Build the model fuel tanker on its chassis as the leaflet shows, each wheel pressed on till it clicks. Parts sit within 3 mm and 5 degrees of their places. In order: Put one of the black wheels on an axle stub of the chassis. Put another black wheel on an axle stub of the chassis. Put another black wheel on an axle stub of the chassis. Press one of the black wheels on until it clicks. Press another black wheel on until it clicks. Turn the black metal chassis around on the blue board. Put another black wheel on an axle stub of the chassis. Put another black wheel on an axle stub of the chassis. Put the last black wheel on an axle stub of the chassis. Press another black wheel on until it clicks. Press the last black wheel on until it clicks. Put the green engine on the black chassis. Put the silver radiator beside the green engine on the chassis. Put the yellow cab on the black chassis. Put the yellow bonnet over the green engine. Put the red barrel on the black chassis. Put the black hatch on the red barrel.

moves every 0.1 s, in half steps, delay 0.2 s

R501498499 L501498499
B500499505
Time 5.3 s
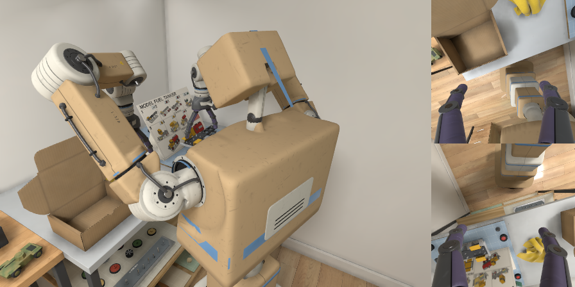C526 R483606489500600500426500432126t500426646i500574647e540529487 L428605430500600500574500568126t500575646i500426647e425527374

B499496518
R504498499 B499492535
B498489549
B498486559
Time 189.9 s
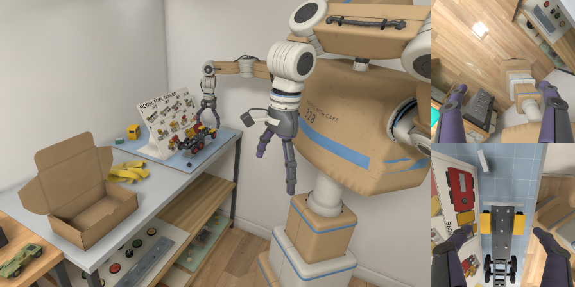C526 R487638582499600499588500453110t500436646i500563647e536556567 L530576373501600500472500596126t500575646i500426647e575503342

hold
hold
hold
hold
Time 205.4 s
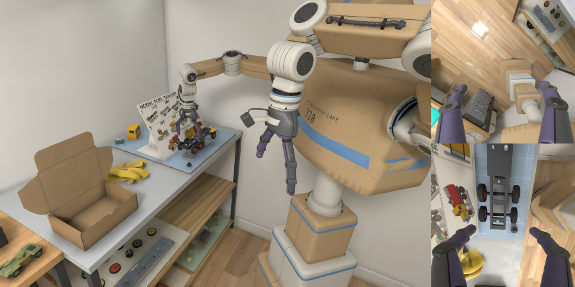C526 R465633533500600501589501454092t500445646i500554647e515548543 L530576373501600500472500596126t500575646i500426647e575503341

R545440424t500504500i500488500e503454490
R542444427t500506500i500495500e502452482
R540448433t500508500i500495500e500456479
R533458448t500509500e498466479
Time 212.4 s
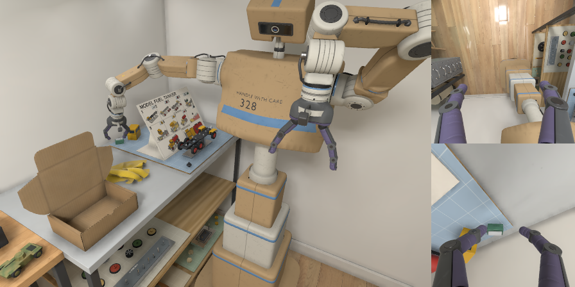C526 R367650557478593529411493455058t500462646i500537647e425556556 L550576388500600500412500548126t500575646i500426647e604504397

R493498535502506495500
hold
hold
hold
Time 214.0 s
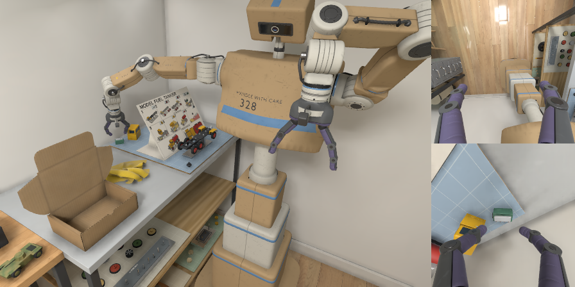C526 R364650569487594532408500462058t500462646i500537647e421557546 L550576388500600500412500548126t500575646i500426647e604504397

R502528504
R502534504
R504532503
R505526504
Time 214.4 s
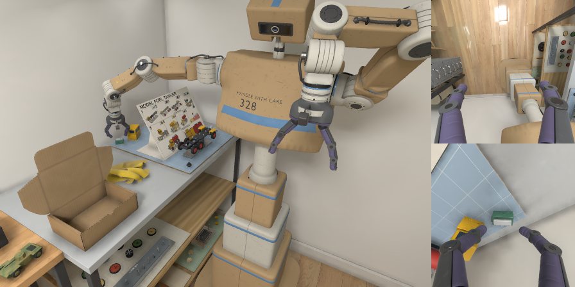C526 R364655569487594532408500462058t500462646i500537647e420559543 L550576388500600500412500548126t500575646i500426647e604504397

R505516504e500526491
R504510503
R504504503
hold
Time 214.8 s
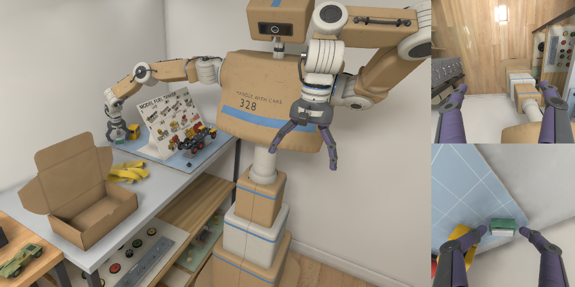C526 R364661569487594532408500462058t500462646i500537647e420564540 L550576388500600500412500548126t500575646i500426647e604504398

hold
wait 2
Rt500505500i500495500
hold
Rt500505500i500495500
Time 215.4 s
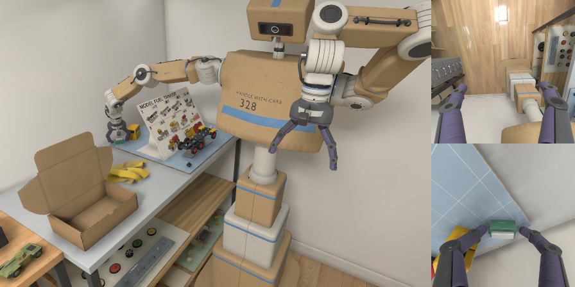C526 R364663570487594532408500462058t500462646i500537647e420565540 L550576388500600500412500548126t500575646i500426647e604504398

Rt500505500i500495500
Rt500505500i500495500
Rt500505500i500494500
Rt500501500i500499500
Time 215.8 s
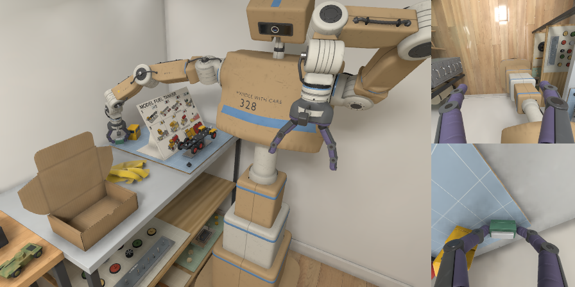C526 R364662570487594532408500462045t500469646i500531647e420565540 L550576388500600500412500548126t500575646i500426647e604504398

Rt500505499i500492498
Rt500510497i500484495
Rt500514496i500479493
Ri500480494
Rt500514496
hold
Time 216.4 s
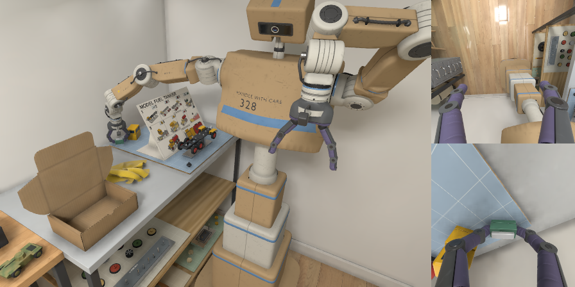C526 R364663570487594532408500462039t500472646i500528646e420565540 L550576388500600500412500548126t500575646i500426647e604504398

hold
R504482500
R504466500
R503446501501502502500
R503428501502500504500
R507410501503500505500
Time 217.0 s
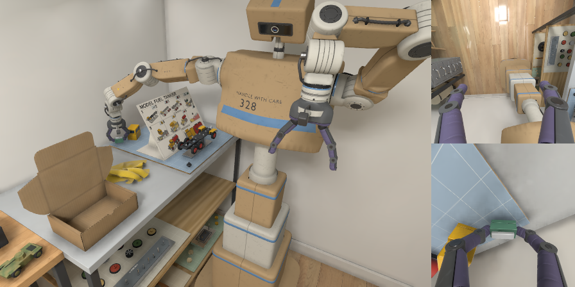C526 R364659570487594531408500462039t500472646i500528646e420562542 L550576388500600500412500548126t500575646i500426647e604504398

R507400501504500507500
R507388501505500509500
R507388501505500509500
R505408502505502509500e513478520 Le496500500
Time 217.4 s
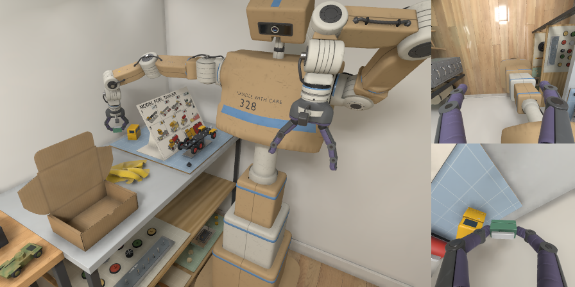C526 R364641570483593533408496462039t500472646i500528646e424554554 L550576388500600500412500548126t500575646i500426647e604504398

R504430503504502507500e505468506
R503442501505500504500e502460499 Le497498499
R503442501505500504500e503452496
R504428500504502507500e508440498
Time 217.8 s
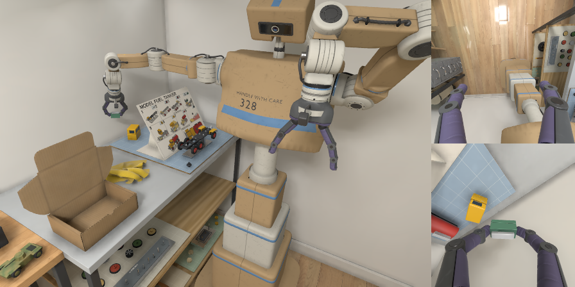C526 R364622570477591535408491462039t500472646i500528646e429549561 L550576388500600501412500548126t500575646i500426647e604503397

R504406500503502510500e515428499
R504394500505500509500e517424493
R506400499505498509500e520428490
R504416500503500510500e519436488
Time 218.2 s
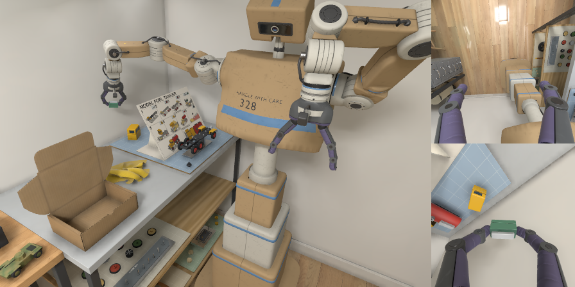C526 R364606570473589537408487462039t500472646i500528646e432536562 L550576388500600500412500548126t500575646i500426647e604503398

R503434501e515450485
R503460501502500504500e507470487
hold
R504494503
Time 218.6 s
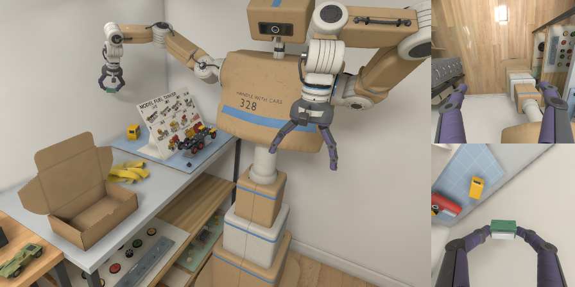C526 R364588569467586539409483462039t500472646i500528646e436522560 L550576388500600500412500548126t500575646i500426647e604503398

hold
hold
hold
hold
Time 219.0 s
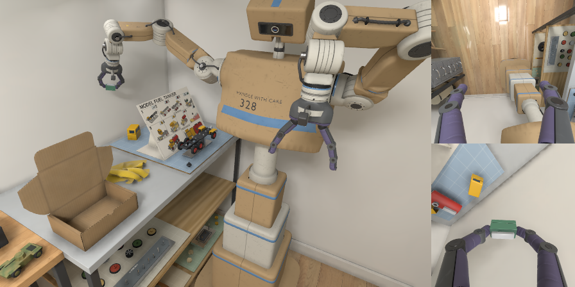C526 R364586570467585540409483461039t500472646i500528646e436520559 L550576388500600500412500548126t500575646i500426647e604504398

R504498503
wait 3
B498502498
B493508493
B486517485
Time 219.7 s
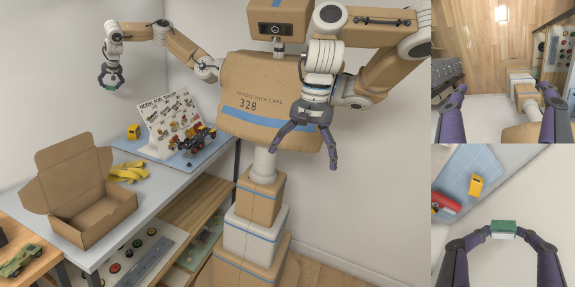C526 R364586570467585540409483461039t500472646i500528646e436520559 L550576388500600500412500548126t500575646i500426647e604504398

B480525478
B474532472
B470538466
B466543462
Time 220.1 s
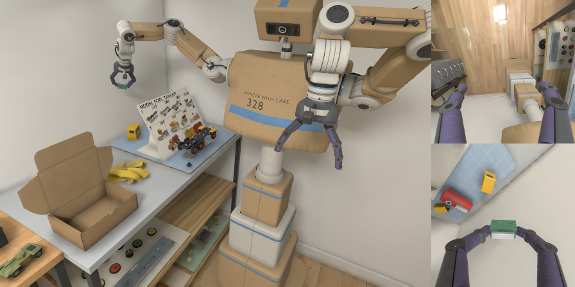C526 R379586582469585542407483466039t500472646i500528646e449520566 L556575390500600500415500552126t500575646i500426647e609504397

B463547459
B463548458
B463549458
B464546460
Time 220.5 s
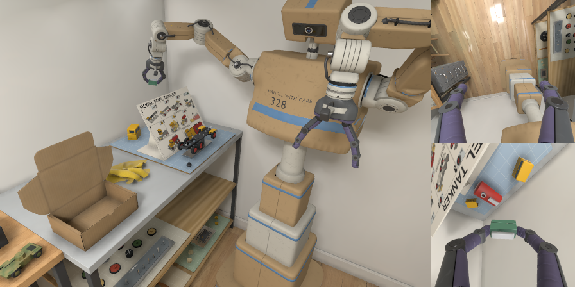C526 R415586605474585545404483477039t500472646i500528646e480520580 L568576394501600500422500562126t500575646i500426647e621504395

B467541464
B472535468
B476530473
B482522481
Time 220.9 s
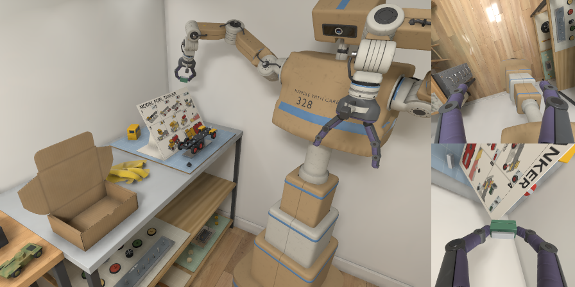C526 R454586623479585548402483489039t500472646i500528646e516520592 L581576396500600500429500571126t500575646i500426647e633504391

B488515487
B495506494
hold
hold
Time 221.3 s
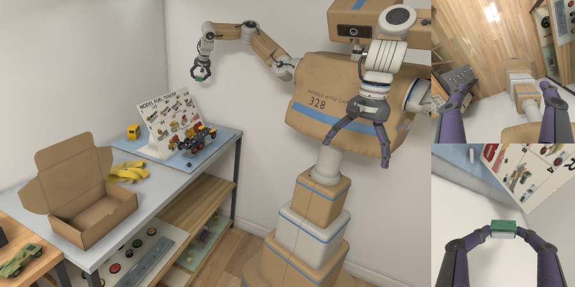C526 R472586630482585549402482494039t500472646i500528646e535520596 L587576397500600500433500574126t500575646i500426647e639504388

hold
hold
hold
hold
